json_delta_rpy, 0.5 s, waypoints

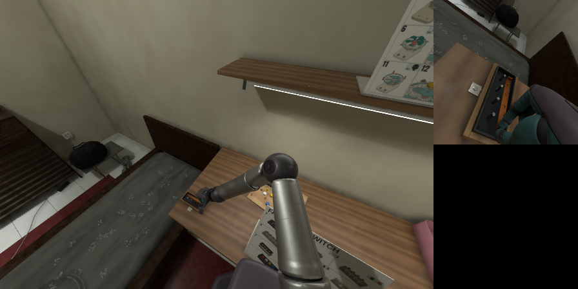R 305 475 38, -1 -3 -100, 13 99 -3, 0, tips 15 38 124, 17 52 126, 6 45 63, -10 43 55, -22 42 50. Base. Camera 13 200 896, 62 38 -69, 52 -85 0

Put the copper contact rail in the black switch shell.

{"arm": {"position": {"x": 0.0, "y": 0.0, "z": 0.3}, "rotation": {"roll": 0.1, "pitch": 0.1, "yaw": 0.0}, "grip": 0.11, "thumb": {"thumb_x": -0.7, "thumb_y": -11.9, "thumb_z": 0.4}, "index": {"index_x": -1.3, "index_y": 8.4, "index_z": -0.2}, "middle": {"middle_x": 0.0, "middle_y": -1.4, "middle_z": 9.1}, "ring": {"ring_x": 0.1, "ring_y": -2.6, "ring_z": 6.9}, "little": {"little_x": 1.2, "little_y": -2.6, "little_z": 5.8}}, "base": {"forward": 0.0, "left": 0.1, "turn_left": 0.0}}
